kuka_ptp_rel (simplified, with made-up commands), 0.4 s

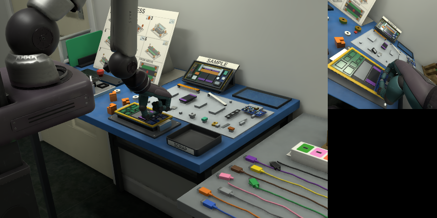R joints 1 53 2 136 -6 -45 0, 393 39 28, -2 4 -100, 99 10 -2, 0, tips 18 35 106, 19 56 108, 7 44 68, -10 41 60, -21 40 55. Torso joints 761. Base. Camera -308 -952 617, 54 73 -42, 78 -63 -8

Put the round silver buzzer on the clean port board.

PTP_REL {A1 0.08, A2 0.74, A3 -0.05, A4 -0.37, A5 -0.10, A6 -0.37, A7 -0.04}
